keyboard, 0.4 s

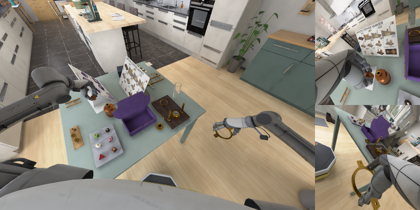R 435 642 297, 0 100 0, -92 0 40, 97, tips 9 -5 134, 26 108 136, 7 109 136, -11 47 60. L -390 459 438, -1 100 0, -16 0 -99, 14, tips 16 -34 134, 26 -64 135, 7 -65 135, -11 -46 60. Base. Camera 737, 0 78 63, 100 0 0

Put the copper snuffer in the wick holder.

R> x15 L> d97 r16 w7 x14 middle 0 1 -1
